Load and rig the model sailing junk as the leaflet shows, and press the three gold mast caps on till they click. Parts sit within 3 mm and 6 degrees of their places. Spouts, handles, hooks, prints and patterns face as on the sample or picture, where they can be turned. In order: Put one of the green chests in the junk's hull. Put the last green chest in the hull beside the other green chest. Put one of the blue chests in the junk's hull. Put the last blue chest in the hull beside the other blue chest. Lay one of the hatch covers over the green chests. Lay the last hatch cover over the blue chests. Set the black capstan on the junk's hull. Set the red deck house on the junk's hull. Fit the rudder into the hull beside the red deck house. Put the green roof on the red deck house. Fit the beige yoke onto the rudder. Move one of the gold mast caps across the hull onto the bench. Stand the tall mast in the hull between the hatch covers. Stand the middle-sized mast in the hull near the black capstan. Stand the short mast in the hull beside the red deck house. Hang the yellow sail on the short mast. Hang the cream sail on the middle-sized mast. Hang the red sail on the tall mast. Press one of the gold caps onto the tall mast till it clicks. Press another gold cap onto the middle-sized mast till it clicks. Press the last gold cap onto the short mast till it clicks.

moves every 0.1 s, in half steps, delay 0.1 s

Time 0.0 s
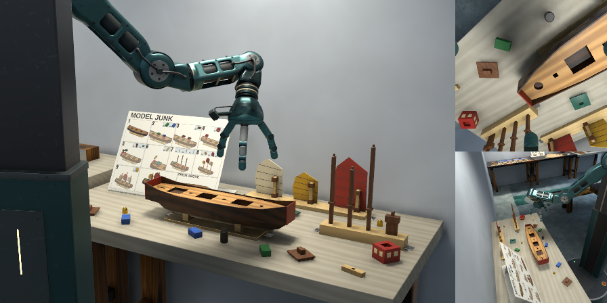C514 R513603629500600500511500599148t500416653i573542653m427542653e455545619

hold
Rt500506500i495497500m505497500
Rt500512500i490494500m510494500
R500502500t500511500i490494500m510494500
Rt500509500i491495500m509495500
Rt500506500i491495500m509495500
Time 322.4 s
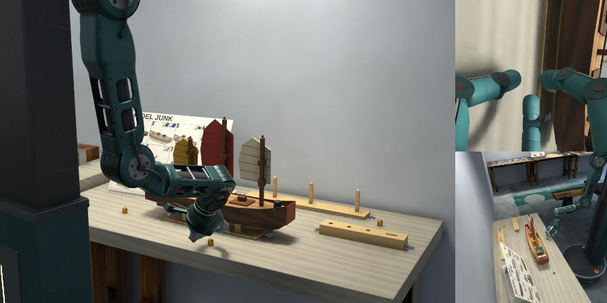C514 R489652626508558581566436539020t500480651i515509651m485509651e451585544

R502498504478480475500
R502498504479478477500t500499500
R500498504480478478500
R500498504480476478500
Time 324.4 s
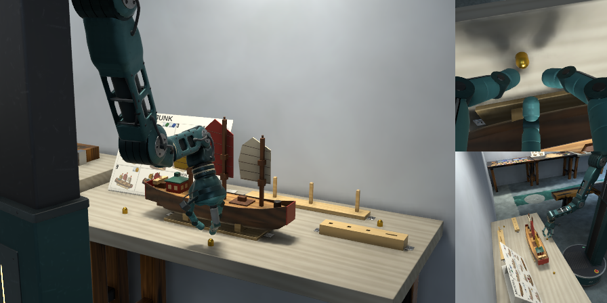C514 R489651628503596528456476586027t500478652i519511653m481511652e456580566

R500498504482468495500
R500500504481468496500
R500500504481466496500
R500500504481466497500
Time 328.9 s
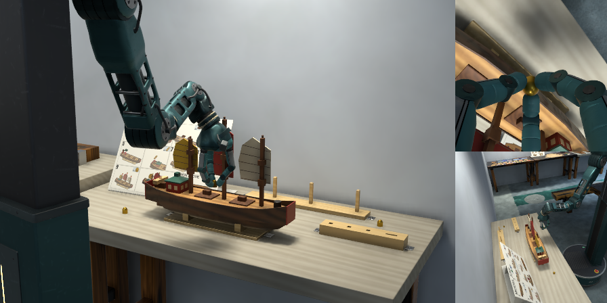C514 R492620639499600500402499518012t500486652i512507652m487508652e457574580

R509394540500462500500
R509394540500462500500
R509394540500464500500
R509394540500464500500
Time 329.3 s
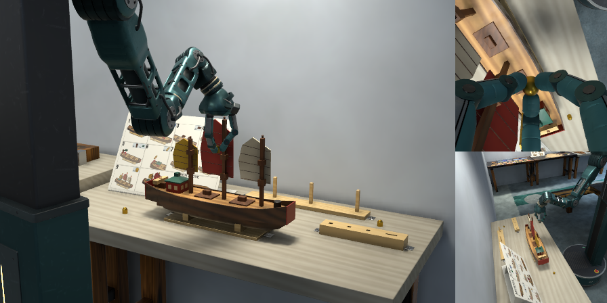C514 R494598647500600500400500491012t500486652i512507652m487508652e459568588

R509394540500464500500
R510394542500466500500
R509404544500468500500
R510444546500472500500
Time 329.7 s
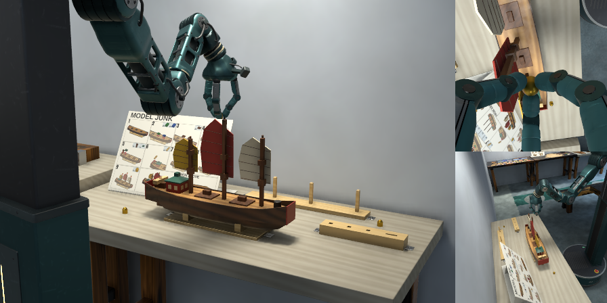C514 R496575656500600500406500466012t500486652i512507652m487508652e463557599

R509490544500476500500
R507524530500484500500
R503536512502492499500
R501528502
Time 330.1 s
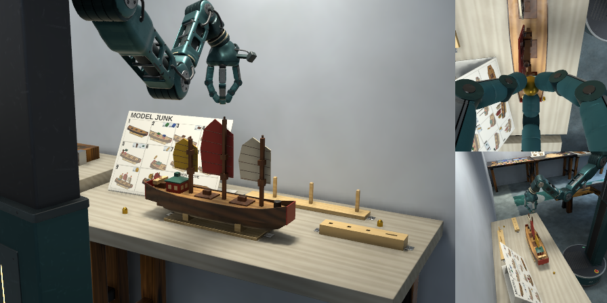C514 R497570664500600499413500450012t500486652i512507652m487508652e466550604

hold
hold
hold
R502508499t500507497i491495495m510494495
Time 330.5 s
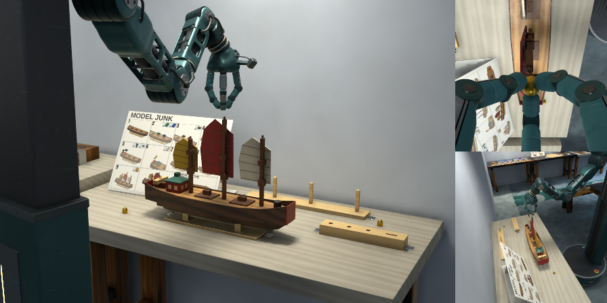C514 R497574665500600500414500449012t500486652i512507652m487508652e465552603

R504514498t500505498i492496496m508495496
R505518498t500504498i493497497m507496496
R504514500i494497497m506496497
R503512501t500504498i495498497m505497497
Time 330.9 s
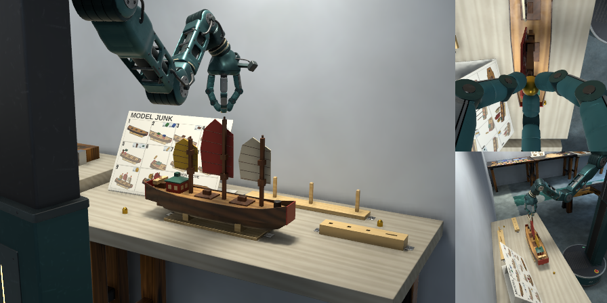C514 R498576664500600500414500449013t500486652i512507652m487508652e465553602

R500510500t500503499i495498498
R500510500m505497498
R500510500i496498498
Rm504497498
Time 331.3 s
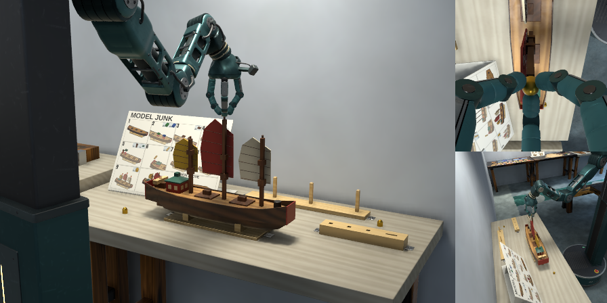C514 R498578664500600500414500449013t500485652i512507652m486508652e465554601

hold
hold
R500502500t500509496i489494494m511493494
R500504500t500517491i479488487m521488487
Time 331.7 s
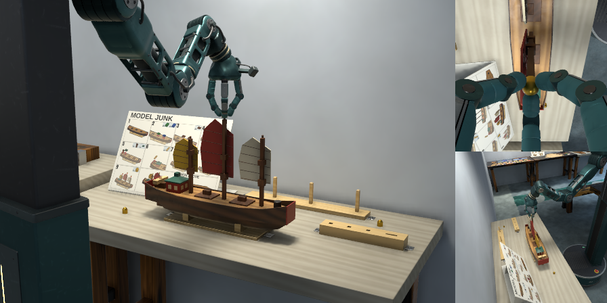C514 R498579664500600500414500449013t500485652i512507652m486508652e465554601

Rt500523485i471484478m529483478
hold
Rt500522486
Rt500521487
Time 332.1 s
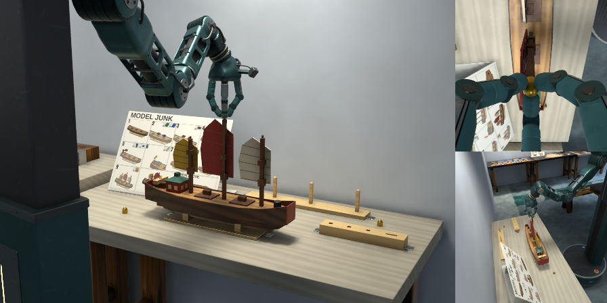C514 R498580664500600500414500449010t500487651i511506652m487507652e465554601

hold
hold
R500502500
hold
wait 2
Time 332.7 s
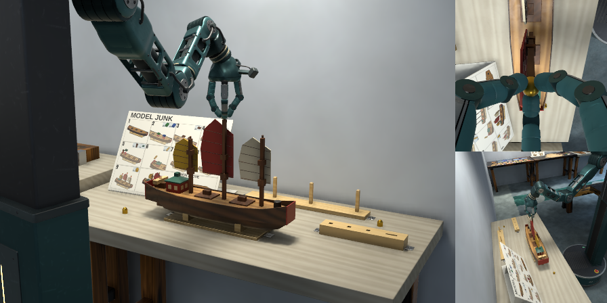C514 R498580664500600500414500449010t500487651i511506652m487507652e465554601

hold
R499502498
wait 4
R500502500
hold
hold
hold
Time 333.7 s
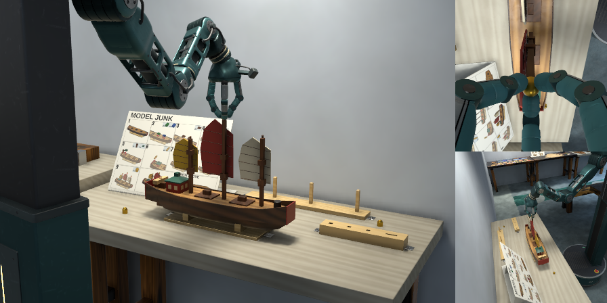C514 R498580664500600500414500449010t500487651i511506652m487507652e465555600

hold
R501504502i472485480m529483478
hold
R500502500
Ri472485480
Ri472485480
R500504500i472485480
Rt500521488i472485480
Ri472485480
Ri472485480
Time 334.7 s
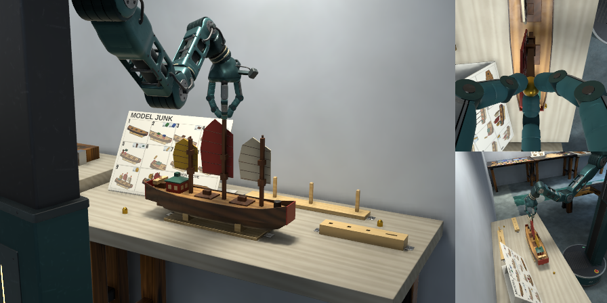C514 R498580664500600500414500449010t500487651i511506652m487507652e465555600

Ri472485479
Ri472485479
Ri472486479
R500506500i472486479
R500508500i472486479
Ri472486480
Ri472486480
Ri472486480
Ri472486480
Ri472486480
R500510500i472486480
Ri472486480
Ri472486480
Ri472486480
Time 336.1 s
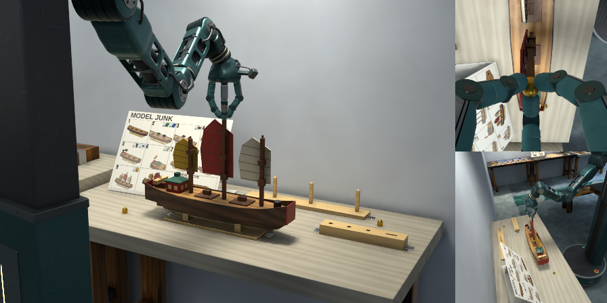C514 R498580664500600501414501449010t500487651i511506652m487507652e465555600

Ri472486480
Ri472486480
Ri472486480
R500512500i472486480
Ri472486480
R500514500i472486480
Ri472486480
Ri472486480
Ri472486480
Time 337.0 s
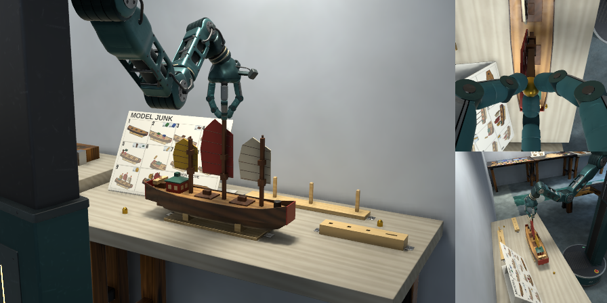C514 R498581664500600501414501449010t500487651i511506652m487507651e465555600

R500510500i472486480
R500506500i472486480
R500500500i472486480
Ri472486480
R501500502i472486480
Ri472486480
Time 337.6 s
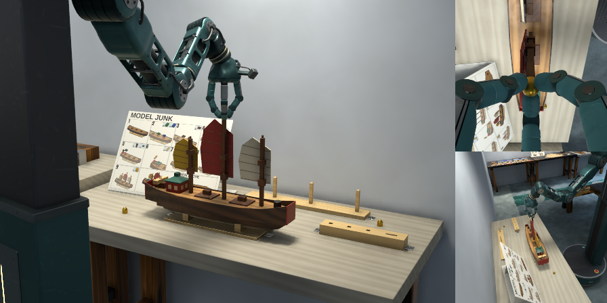C514 R498581664500600500414500449010t500487651i511506652m487507652e465555600

Ri472486480
Rt500516491i478489486m523487484
Rt500506497i492496496m508495496
Rt500499500i501500500m499500500
Rt500499500
Rt500498500i501501500m499501500
Rt500498500i501501500m499501500
Rt500495500i506503500m496502500
Rt500494500i507504500m495503500
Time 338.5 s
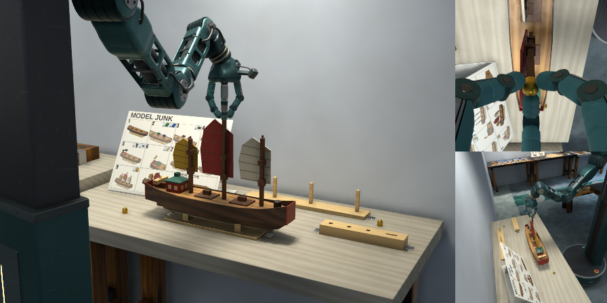C514 R498581664500600500414500449016t500484652i513508652m485509652e465555600

Rt500496500i505503500m497502500
hold
hold
hold
R502488499t500497500i502501500m498501500
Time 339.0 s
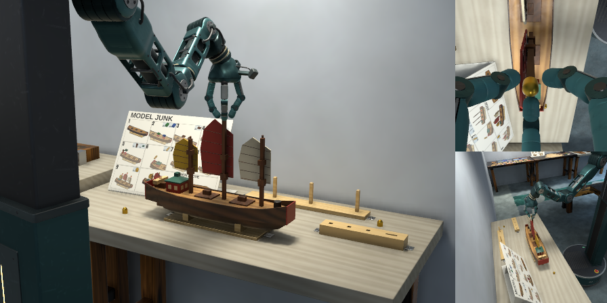C514 R498581664500600500414500449027t500478652i519511652m481511652e465555600

R502476499
R500464500
R502460495t500502500i499499500m501499500
R515454480500502500500t500503499i495497498m504497498
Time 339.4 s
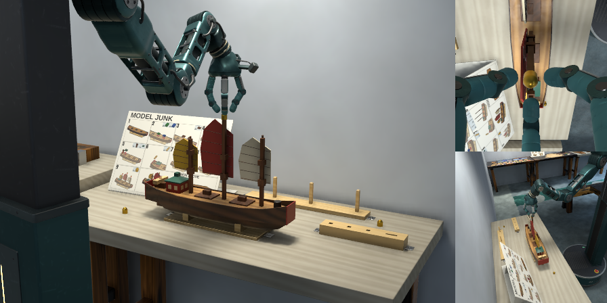C514 R498575664500600500414500449031t500476652i521512652m479512652e465553602

R530462458500506500500t500500501i498499500m501499500
R546496440500508500500t500502500i496498499m503498499
R552536431498508501500t500507497i491495496m509495496
R553560428498508501500t500501500i499499500m501500500
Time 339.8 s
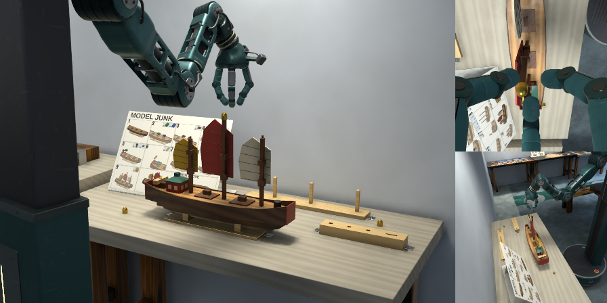C514 R505571655500600501412501453025t500478652i517510651m482510651e469554600

R551568432500508500500i504502502m497502502
R548572435500508500500
R548572435500508500500
R548572435500510500500
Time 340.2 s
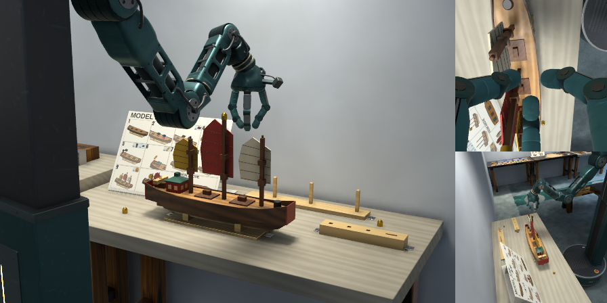C514 R516586641500600500409500458026t500479652i518510652m482510652e472564588

R548572435500510500500
R548572435500510500500
R548572435499510498500
R548572435499510498500
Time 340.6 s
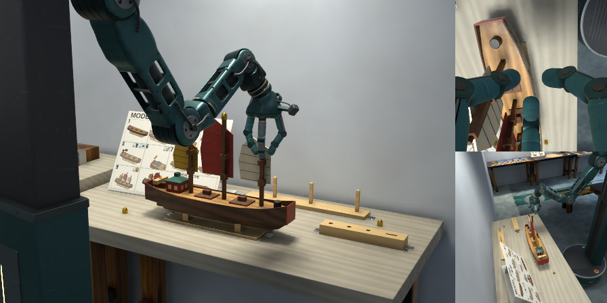C514 R526601627499600500406500465027t500479652i519511653m481511652e473571576

R548572435500510500500
R548572435500510500500
R546572436499510498500
R548574435499508498500
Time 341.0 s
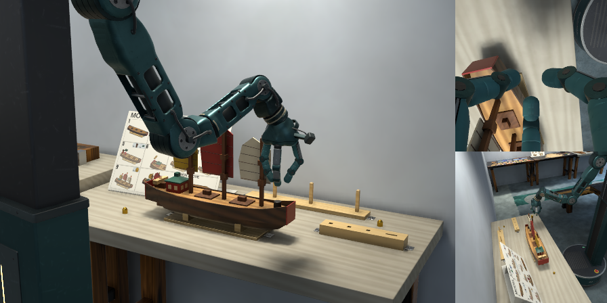C514 R536616614499600500404499471027t500479652i519511653m481511652e473576566

R546574436500508500500
R546574440500508500500
R544576441499508498500
R541576445499508498500
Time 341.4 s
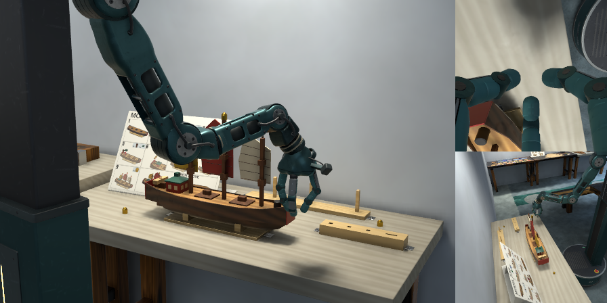C514 R545631601499600500403499477027t500479652i519511653m481511652e475577560

R534574452499506498500
R524558470501504497500
R512542484
R505522496
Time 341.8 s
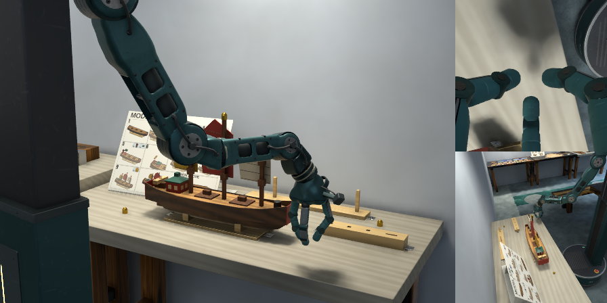C514 R552645592500600500402500481027t500479652i519511653m481511652e478577557

R501508497500500500500
hold
R500498500
hold
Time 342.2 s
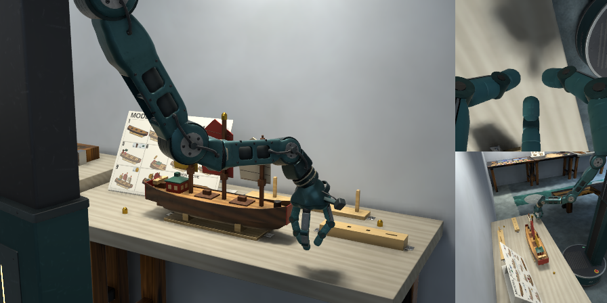C514 R552647592500600500402500481027t500479652i519511653m481511652e478576557

B505500500
B514500500
B525500500
B535500500
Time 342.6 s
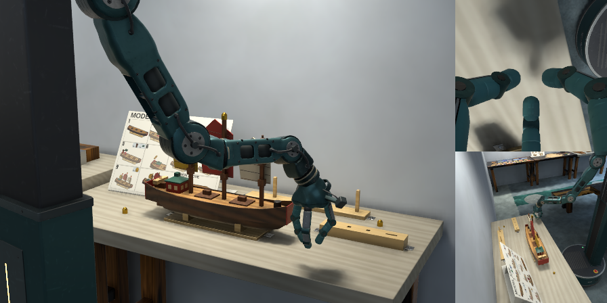C514 R554646594500600501402500481027t500479652i519511653m481511652e480576559

B544500500
B553500499
B560500499
B565500499
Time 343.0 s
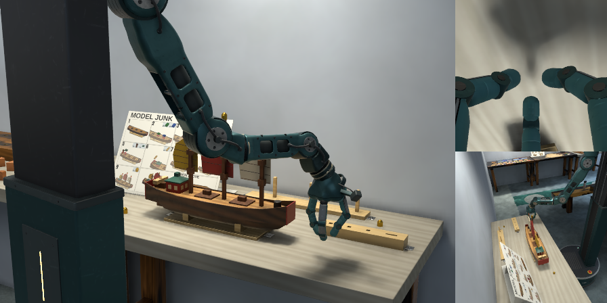C514 R566647609500600500402500481027t500479652i519511653m481511652e491576572

B568500500
B570500500
B571500500
B570500500
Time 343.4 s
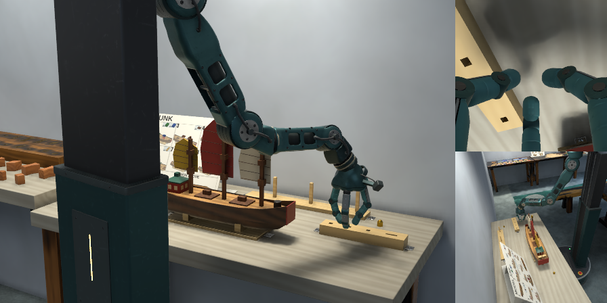C514 R585647631500600500402500481027t500479652i519511653m481511652e509576593

B568500500
B564500499
B557500499
B550500499
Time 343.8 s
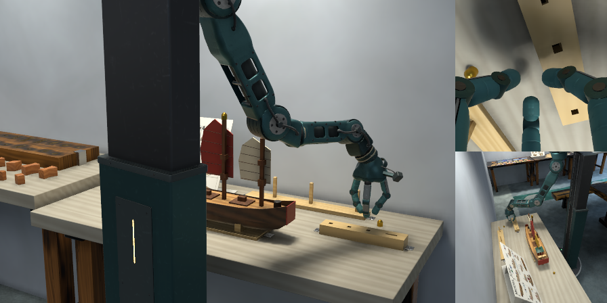C514 R603647653500600500402500481027t500479652i519511653m481511652e527576615

B542500500
B533500500
B523500500
B513500500
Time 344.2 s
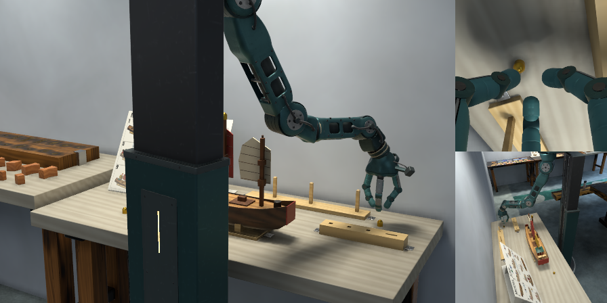C514 R613647665500600500402500481027t500479652i519511653m481511652e539576629

hold
hold
hold
hold
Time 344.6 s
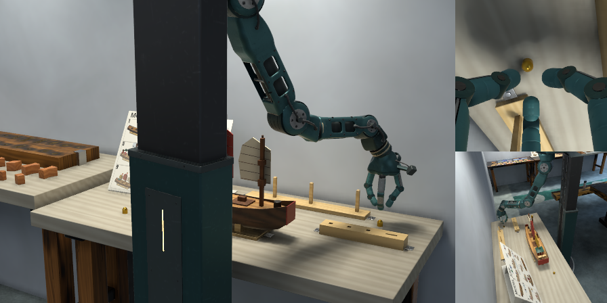C514 R614647667500600500402500481027t500479652i519511653m481511652e541576632

hold
hold
R502508504
R501516506
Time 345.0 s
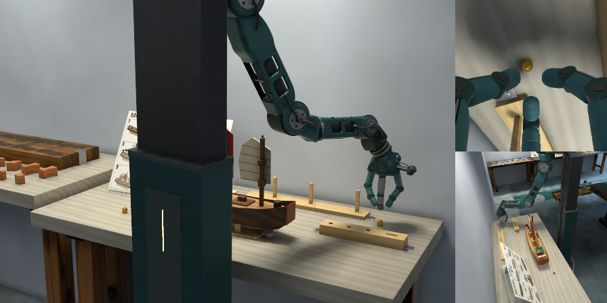C514 R615647667500600500402500481027t500479652i519511653m481511652e541576632

R500518509
R501518508
hold
R501504502
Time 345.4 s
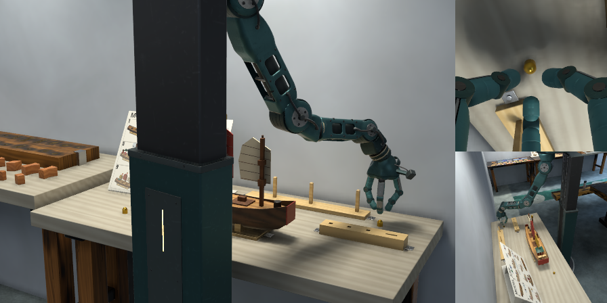C514 R615651668500600500402500481027t500479652i519511653m481511652e542575633

hold
hold
hold
R500514500
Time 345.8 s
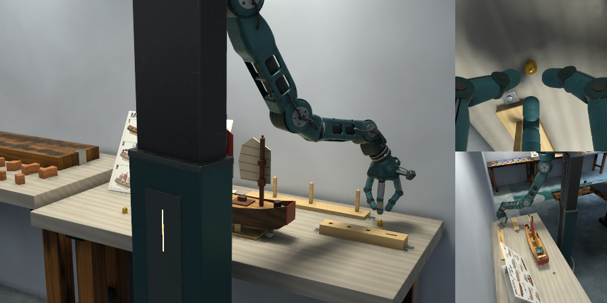C514 R615651668500600500402500481027t500479652i519511653m481511652e543575633

R500528500
R500538500
R500540500499500498500
R502534499
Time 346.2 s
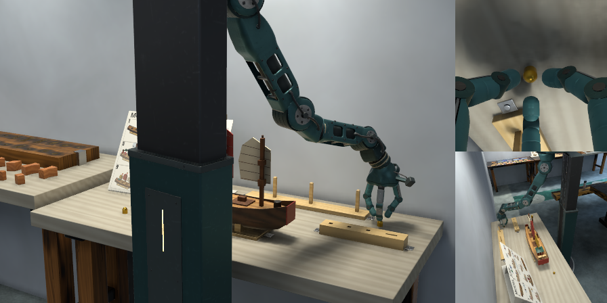C514 R615657668500600500402500481027t500479652i519511653m481511652e544574634

R500524500
R501512502
hold
R500500500
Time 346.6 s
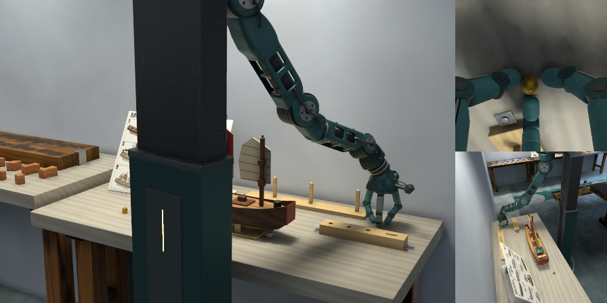C514 R615661668500600500402500481027t500479652i519511653m481511652e547572636

Rt500502500i497498500m502499500
Rt500504500i495497500m504497500
hold
Rt500504501i495497500m505497500
Rt500504501i495497500m505497500
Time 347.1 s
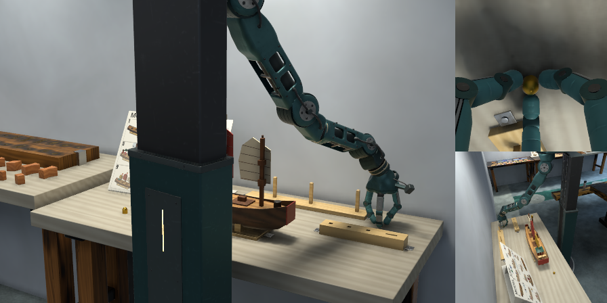C514 R615661668501600500402500481019t500482652i515509653m484509653e547572636

Rt500505500i495497500m505497500
Rt500502499i497498499m502499499
Rt500505497i493496496m506496496
Rt500508495i489494493m510494493
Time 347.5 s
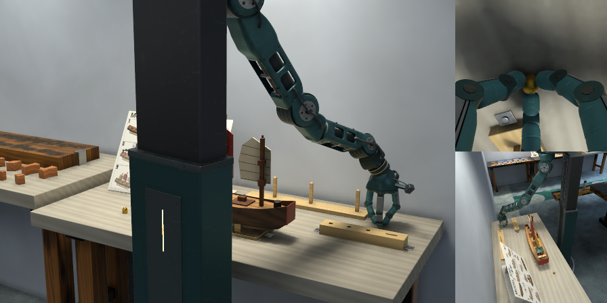C514 R615661668501600500402501481014t500484653i513507654m487508654e547572636

Rt500509495i488493492m512493493
Ri489494493m511494494
hold
hold
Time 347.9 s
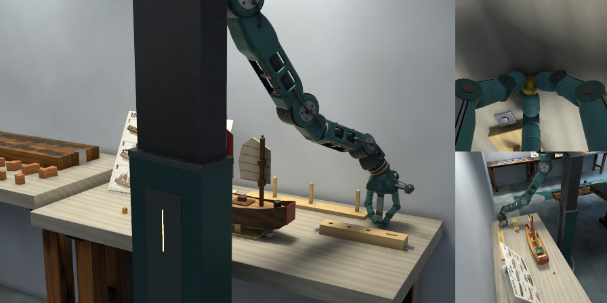C514 R615661668500600500402500481012t500485652i512507652m488507652e547572636

R495482504
R488462508500498500500
R472440517497496499500
R458424523497494497500
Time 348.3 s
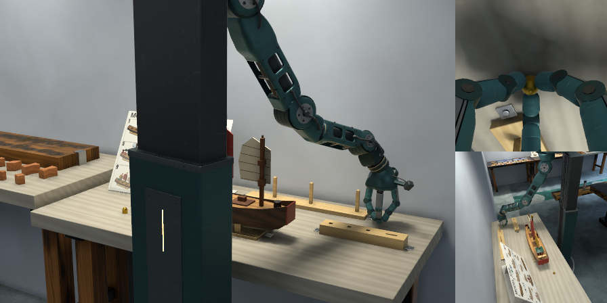C514 R614658669501600500402501481012t500485652i512507652m488507652e544574635

R450414529497492497500
R449412532497490497500
R449412534497490497500
R447412533497490497500
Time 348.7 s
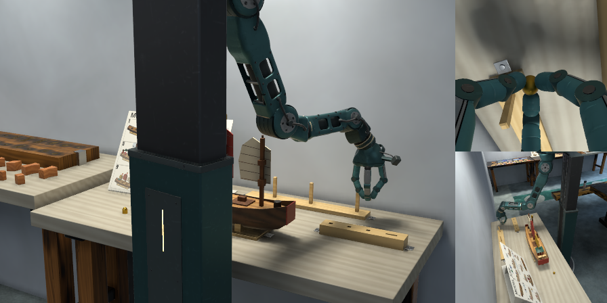C514 R604641675503600498403503475012t500485652i512507652m488507652e533579632

R449416532497490499500
R452422530496492500500
R460442524
R473462519498498501500
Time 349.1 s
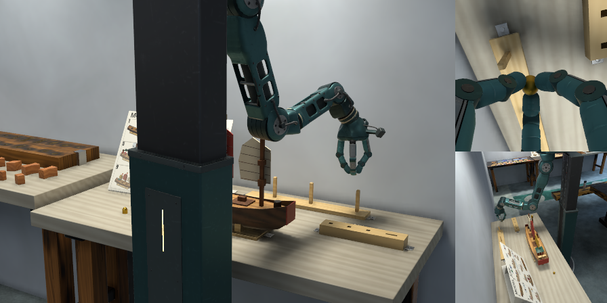C514 R594623681506600496405504469012t500485652i512507652m488507652e528581633

R486484508
R495494504500498500500
R500500500
hold
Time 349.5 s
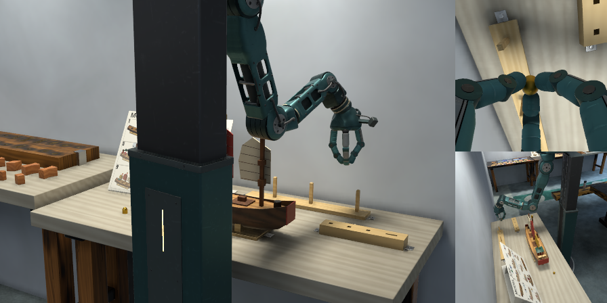C514 R590618683506600495406504468012t500485652i512507652m488507652e527581634

hold
hold
B497500500
B487500500
B473500500
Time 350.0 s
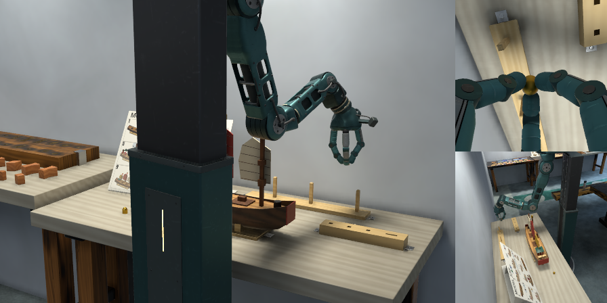C514 R590618683506600495406504467012t500485652i512507652m488507652e527581634

B460500500
B449500500
B441500500
B436500500
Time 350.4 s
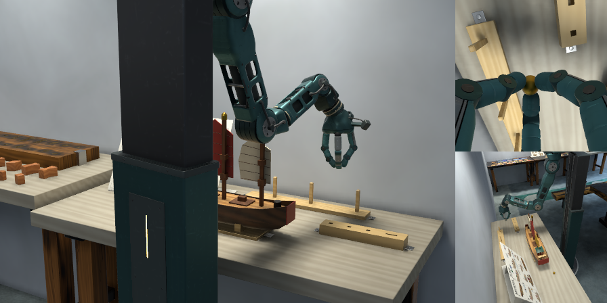C514 R581619672506600495406504467012t500485652i512507652m488507652e517581623

B435500500
B438500500
B444500500
B453500500
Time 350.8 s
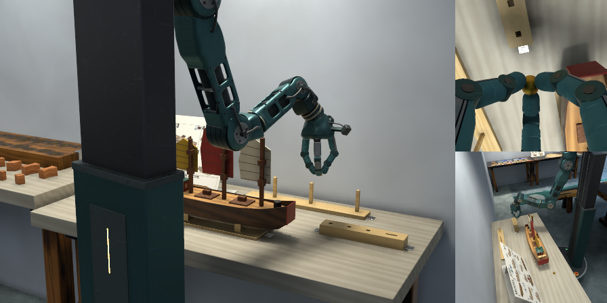C514 R563618651506600495406504467012t500485652i512507652m488507652e500581602

B465500500
B479500500
hold
hold
